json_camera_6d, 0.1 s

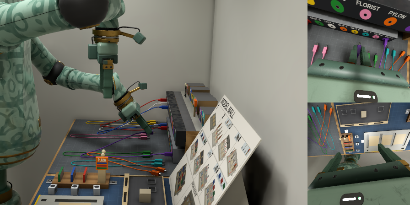R -123 -36 1194, -4 97 23, 18 23 -96, 110. L -19 96 1639, 62 76 20, 3 24 -97, 11. Base. Camera 539, 3 -97 -23
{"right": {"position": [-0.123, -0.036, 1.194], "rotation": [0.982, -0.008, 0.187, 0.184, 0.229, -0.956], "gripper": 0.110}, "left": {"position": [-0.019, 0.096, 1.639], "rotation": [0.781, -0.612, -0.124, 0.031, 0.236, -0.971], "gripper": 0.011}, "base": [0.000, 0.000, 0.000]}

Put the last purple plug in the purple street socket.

{"right": {"position": [-0.123, -0.035, 1.194], "rotation": [0.982, -0.008, 0.187, 0.184, 0.230, -0.956], "gripper": 0.110}, "left": {"position": [-0.009, 0.080, 1.595], "rotation": [0.782, -0.611, -0.124, 0.032, 0.237, -0.971], "gripper": 0.000}, "base": [0.000, 0.000, 0.000]}
